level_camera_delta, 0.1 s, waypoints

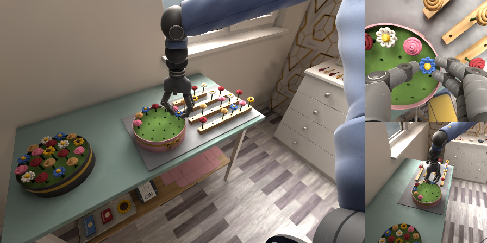R -21 481 581, 0 100 0, 98 0 -19, 27, tips 0 -25 176, 15 25 178, -15 23 178. Base. Camera 595, 0 68 73, 100 0 0

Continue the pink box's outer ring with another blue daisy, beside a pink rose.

R501507501500500499484t500509497i500492498m500494498 B500501500
